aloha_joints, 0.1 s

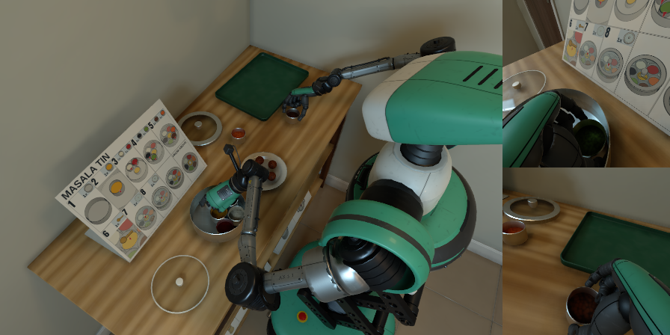R joints 11 87 -37 101 98 -19 16, 454 -381 34, 4 44 -90, 99 -12 -1, 38, tips 15 11 124, 15 84 126, 6 44 74, -10 40 66, -22 40 59. L joints 47 28 -69 102 5 -103 138, 507 112 38, 41 -14 -90, -33 -94 0, 38, tips 15 -10 124, 14 -80 125, 6 -45 62, -10 -43 56, -22 -42 51. Torso joints 299. Base. Camera 103 533 999, 30 -50 -81, -86 -51 0
[0.812, 0.491, -1.210, 1.787, 0.095, -1.805, 2.413, 0.40, 0.015, -0.010, 0.124, 0.014, -0.080, 0.125, 0.006, -0.045, 0.062, -0.010, -0.043, 0.056, -0.022, -0.042, 0.051, 0.187, 1.511, -0.649, 1.765, 1.708, -0.325, 0.281, 0.40, 0.015, 0.011, 0.124, 0.015, 0.084, 0.126, 0.006, 0.044, 0.074, -0.010, 0.040, 0.066, -0.022, 0.040, 0.059, 0.299, 0.000, 0.000, 0.000]

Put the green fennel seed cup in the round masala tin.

[0.829, 0.496, -1.187, 1.824, 0.111, -1.845, 2.390, 0.40, 0.015, -0.009, 0.124, 0.014, -0.081, 0.125, 0.006, -0.044, 0.065, -0.010, -0.043, 0.058, -0.022, -0.041, 0.053, 0.188, 1.508, -0.650, 1.765, 1.694, -0.323, 0.292, 0.34, 0.015, 0.013, 0.124, 0.015, 0.080, 0.126, 0.006, 0.044, 0.074, -0.010, 0.040, 0.066, -0.021, 0.040, 0.059, 0.299, 0.000, 0.000, 0.000]
